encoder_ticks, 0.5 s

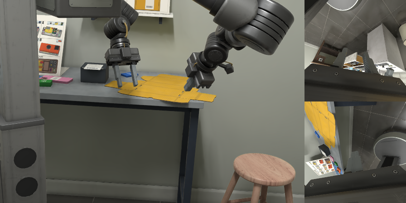R joints 55 44 -83 112 -44 -10 -30, 427 -109 146, 5 64 -76, -14 -75 -64, 0. L joints 58 26 -101 130 -46 -36 73, 260 10 146, -7 -57 -82, 99 -12 0, 45. Torso joints 884. Base. Camera -342 -1091 495, 51 80 -31, 85 -52 5
2674,2547,1100,3317,1544,1938,1706,0,2709,2346,894,3532,1525,1638,2874,45,884,0,0,2048

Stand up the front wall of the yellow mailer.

2674,2547,1100,3320,1544,1935,1708,0,2708,2349,894,3534,1527,1638,2872,45,884,104,16,2255
